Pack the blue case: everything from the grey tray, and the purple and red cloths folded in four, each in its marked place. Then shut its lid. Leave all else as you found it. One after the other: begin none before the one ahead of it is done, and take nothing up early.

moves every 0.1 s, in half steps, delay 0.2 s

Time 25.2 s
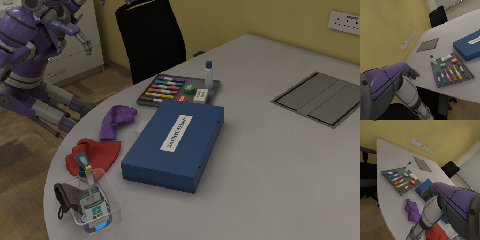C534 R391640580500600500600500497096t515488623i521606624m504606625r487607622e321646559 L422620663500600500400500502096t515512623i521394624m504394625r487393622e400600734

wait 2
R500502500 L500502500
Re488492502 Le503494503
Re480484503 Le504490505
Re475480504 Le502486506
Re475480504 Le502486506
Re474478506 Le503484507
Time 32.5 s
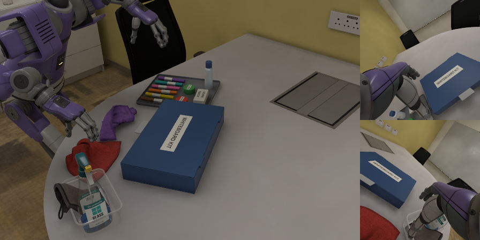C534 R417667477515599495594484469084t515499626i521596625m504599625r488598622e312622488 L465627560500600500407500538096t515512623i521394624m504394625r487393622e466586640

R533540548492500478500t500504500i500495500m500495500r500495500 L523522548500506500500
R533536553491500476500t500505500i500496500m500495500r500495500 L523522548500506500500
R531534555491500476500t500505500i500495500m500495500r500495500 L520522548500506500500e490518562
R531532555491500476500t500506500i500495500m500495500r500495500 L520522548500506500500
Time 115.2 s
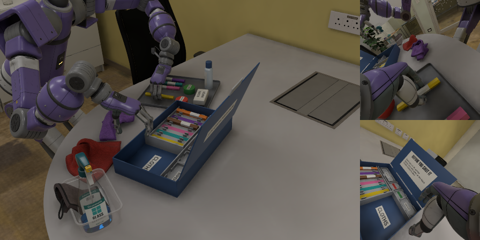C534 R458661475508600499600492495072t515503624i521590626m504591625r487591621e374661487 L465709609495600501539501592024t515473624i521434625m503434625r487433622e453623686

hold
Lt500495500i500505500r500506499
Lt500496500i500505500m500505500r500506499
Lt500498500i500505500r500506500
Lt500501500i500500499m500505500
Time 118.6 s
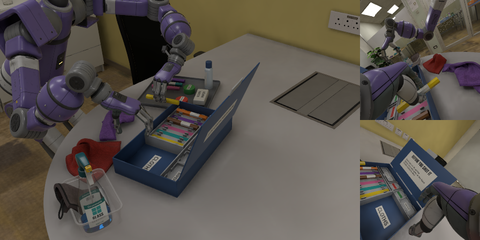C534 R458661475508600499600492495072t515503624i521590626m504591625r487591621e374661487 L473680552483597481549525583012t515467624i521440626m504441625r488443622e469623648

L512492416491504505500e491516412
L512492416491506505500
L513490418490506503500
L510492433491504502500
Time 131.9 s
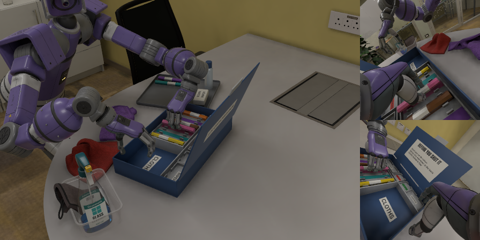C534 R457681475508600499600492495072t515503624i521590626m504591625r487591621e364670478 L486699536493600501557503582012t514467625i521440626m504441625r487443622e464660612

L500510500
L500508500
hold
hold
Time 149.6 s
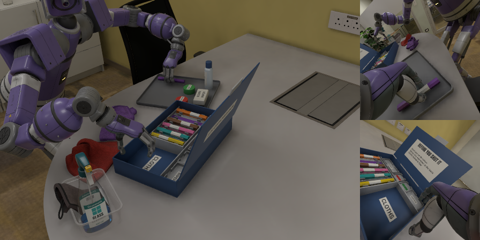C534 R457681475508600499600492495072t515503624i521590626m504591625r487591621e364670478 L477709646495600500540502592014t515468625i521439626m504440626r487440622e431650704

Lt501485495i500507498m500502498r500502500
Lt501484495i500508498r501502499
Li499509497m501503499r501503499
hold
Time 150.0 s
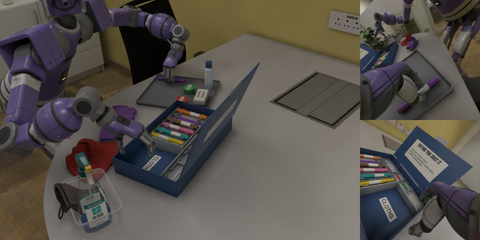C534 R457681475508600499600492495072t515503624i521590626m504591625r487591621e364670478 L477709646495600501540502592012t516467624i521439625m504440625r487443622e431650704

Lt500486495
Li500509497m500503499
L500490500
L500472500
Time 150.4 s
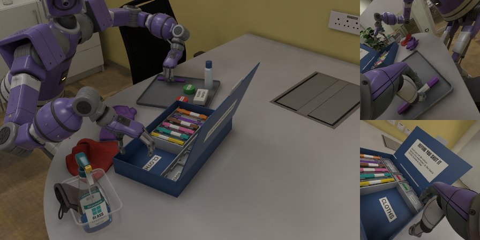C534 R457681475508600499600492495072t515503624i521590626m504591625r487591621e364670478 L477709646495600501540502592012t516467624i520439625m504441625r488444622e431650704

L504450492
L511436476
L522436457
L531442439
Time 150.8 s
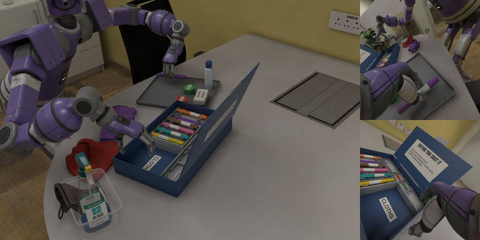C534 R457681475508600499600492495072t515503624i521590626m504591625r487591621e364670478 L477702645495600501540501592012t516467624i521439625m504441625r488444622e431648704

L532454428
L530466422498502501500
L523478417498504501500e557526439
L517490412498506501500
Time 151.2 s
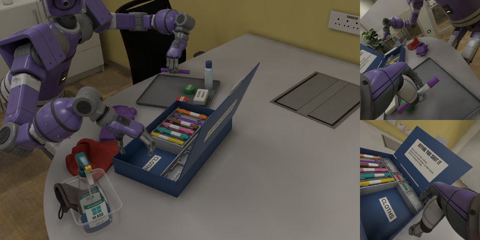C534 R458681475508600499600492495072t515503624i521590626m504591625r487591621e364670478 L483690632495600500540502592012t516467624i521439625m504441625r488444622e440655697

L513496410497506503500
L510498410496506501500
L512500409496506501500
L512500409496506501500t499486495
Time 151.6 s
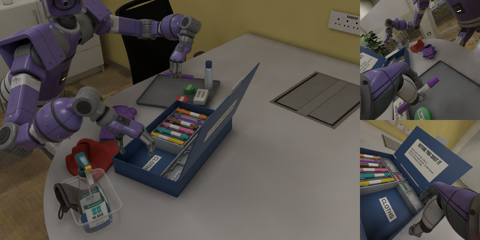C534 R457681475508600499600492495072t515503624i521590626m504591625r487591621e365670477 L487688614493600499544504590012t516467624i521439625m504441625r488444622e451660683

L512500409496506501500
L510500407496506501500
L512498409496506501500
L512498409494506502500
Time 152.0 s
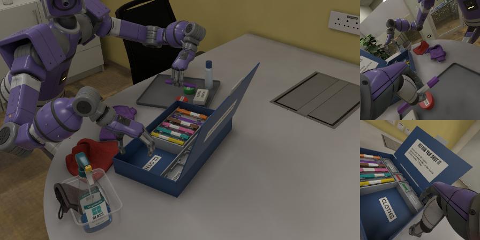C534 R457681475508600499600492495072t515503624i521590626m504591625r487591621e364670477 L490688595492600497548507587012t516467624i521439625m504441625r488444622e460664668

L513498408496506501500
L513500408496506501500
L513498408496506501500
L512500409496506501500
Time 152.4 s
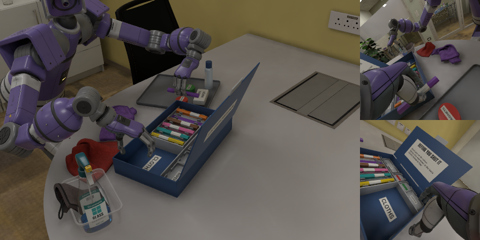C534 R458681475508600499600492495072t515503624i521590626m504591625r487591621e364670477 L492688575490599495552510585012t516467624i521439625m504441625r488444622e465664650

L511508414496506501500
L510526426496506501500
L507540448497504500500t498486496r500504498
L504546476
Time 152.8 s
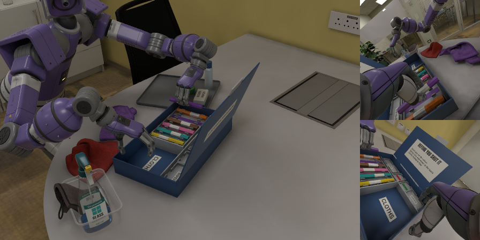C534 R457681475508600499600492495072t515503624i521590626m504591625r487591621e364670477 L495689557488599492556513582012t516467624i521439625m504441625r488444622e468660632

L501536494
L500518500
L500504500
hold
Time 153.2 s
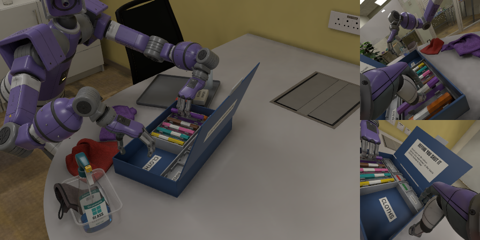C534 R458681475508600499600492495072t515503624i521590626m504591625r487591621e364670477 L495697552488599492557514581012t516467624i521439625m504441625r487444621e467661624

hold
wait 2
L500504500
L500510500
L500512500
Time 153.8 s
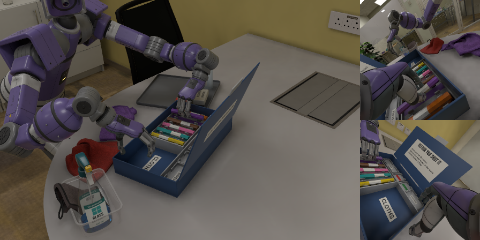C534 R457681475508600499600492495072t515503624i521590626m504591625r487591621e364670477 L495697552488599492557514581012t516467624i521439625m504441625r487444621e466661624

L500512500
L500512500
L500510500
L500508500
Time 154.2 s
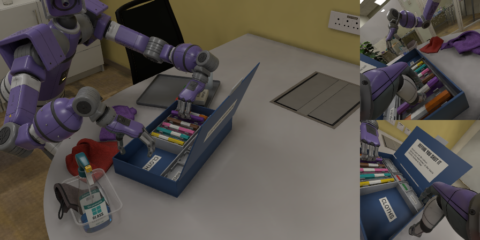C534 R457681475508600499600492495072t515503624i521590626m504591625r487591621e364670477 L495700552488599492556514581012t516467624i521439625m504441625r487444621e466662624

hold
L500504500
L500500500
hold
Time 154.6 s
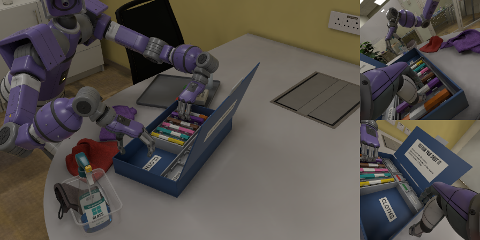C534 R457681475508600499600492495072t515503624i521590626m504591625r487591621e364670477 L495701552488599492557514581012t515467624i521440625m504441625r487444621e466663624

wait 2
Li500508498m500501500r501503499
hold
Lt499488496i500507498
Lt500495499i500503499r500501499
Lt499500500i500500499m500501500r500501500
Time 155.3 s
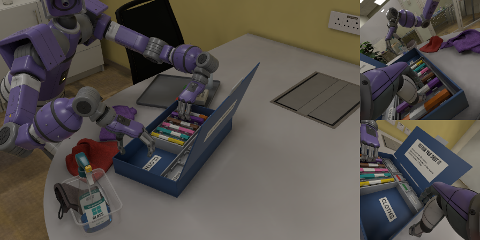C534 R457681475508600499600492495072t515503624i521590626m504591625r487591621e364670477 L495701552488599492557514581012t515467624i521439626m504441625r487444622e466663624

Lt500501500i500499500m500499500r500499500
Lt500501500i500498500m500498500r500499500
Lt500501500i500498500m500497500r500498500
Lt500502500i500498500r500498500
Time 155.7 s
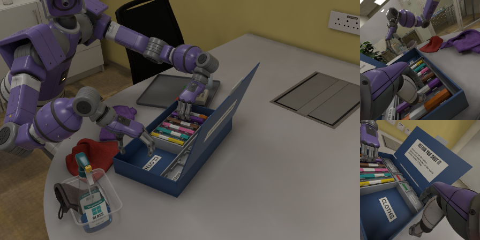C534 R457681475508600499600492495072t515503624i521590626m504591625r487591621e364670477 L495701552488599492557514581015t515469625i521439625m504440626r487443622e466663624

hold
Lm500499500r500496500
Lt500500499m500499500r500495500
hold
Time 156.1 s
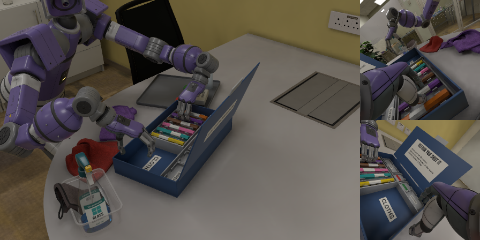C534 R457681475508600499600492495072t515503624i521590626m504591625r487591621e364670477 L495701552488599492557514581019t515471625i521436625m504438626r487441622e466663624

Lt500499500m500499500
hold
L500486500
L500466500t500501500i500499500m500498500r500499500
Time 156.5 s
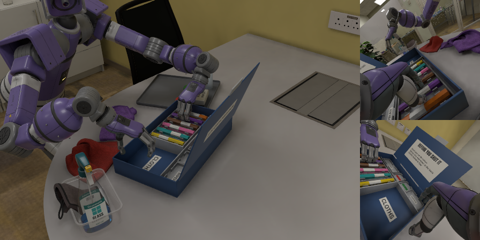C534 R457681475508600499600492495072t515503624i521590626m504591625r487591621e364670477 L495701552488599492557514581019t515471624i521436625m504437626r487436622e466663624

L501448507500492500500
L504438515500484497500m500499500
L508440522502476496500t500502500i500497500m500498500r500497500
L508448527501470494500t500501500i500499500m500499500r500498500
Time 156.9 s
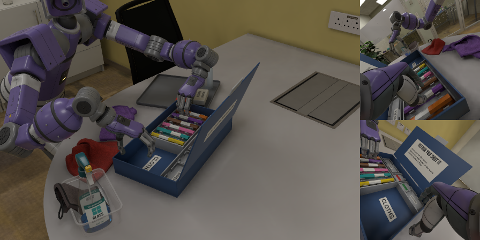C534 R457681475508600499600492495072t515503624i521590626m504591625r487591621e364670477 L495693553489599491554513583021t515471625i521435625m504435626r487435622e467661625

L508454529499466496500t500504500i500496500m500496500r500496500
L508456529499466496500t500501500i500499500m500499500r500499500
L506462523500472497500t500503500i500497500m500497500r500497500
L504472517500480497500t500502500
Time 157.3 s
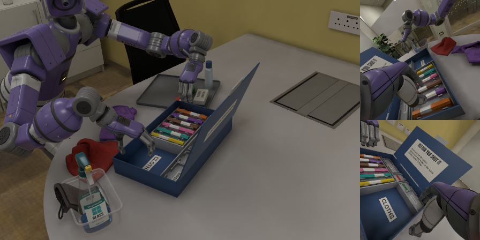C534 R457681475508600499600492495072t515503624i521590626m504591625r487591621e364670477 L497682558494599490535512593026t515474625i521433625m504432626r487432622e468661636

L503484510500488500500
hold
hold
hold
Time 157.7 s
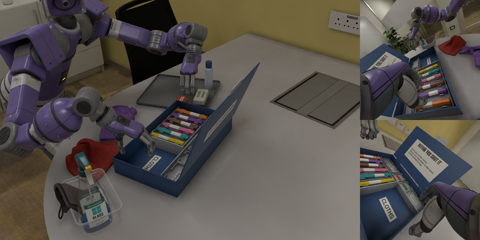C534 R457681475508600499600492495072t515503624i521590626m504591625r487591621e364670477 L498677561497599489522511597030t515476624i521431625m504430626r487430622e467661642

Lt500501500i499499500
Lt500507501i499491502m500507495r500503498
Lt500519502i497479502m501521480r501517489
Lt500529500i495473500m502525464r502529470
Lt500529497i495474496m502517457r503526453
Li497484496r502512458
